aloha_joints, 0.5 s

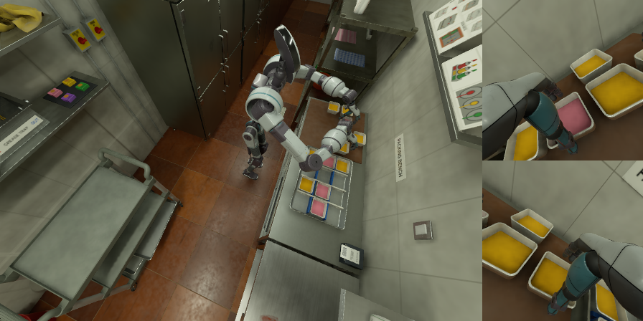R joints 74 22 -78 96 31 -82 72, 724 69 77, 1 -1 -100, 100 0 1, 112, tips 21 -8 153, 30 124 155, 5 124 155. L joints 50 56 -45 101 45 -66 37, 722 368 78, -1 1 -100, -100 -1 1, 111, tips 21 8 154, 30 -123 155, 6 -123 155. Torso joints 558. Base. Camera 157 -1013 1288, -15 44 -89, 93 37 3
[0.876, 0.984, -0.781, 1.755, 0.781, -1.147, 0.637, 0.93, 0.021, 0.008, 0.154, 0.030, -0.123, 0.155, 0.006, -0.123, 0.155, 1.292, 0.382, -1.368, 1.671, 0.549, -1.425, 1.254, 0.94, 0.021, -0.008, 0.153, 0.030, 0.124, 0.155, 0.005, 0.124, 0.155, 0.558, 0.000, 0.000, 0.000]

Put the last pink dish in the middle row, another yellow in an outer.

[0.857, 0.976, -0.786, 1.741, 0.762, -1.122, 0.639, 0.93, 0.021, 0.008, 0.154, 0.030, -0.123, 0.155, 0.006, -0.124, 0.155, 1.271, 0.379, -1.374, 1.655, 0.529, -1.404, 1.255, 0.94, 0.021, -0.008, 0.154, 0.030, 0.124, 0.155, 0.005, 0.124, 0.154, 0.559, 0.000, 0.000, 0.000]
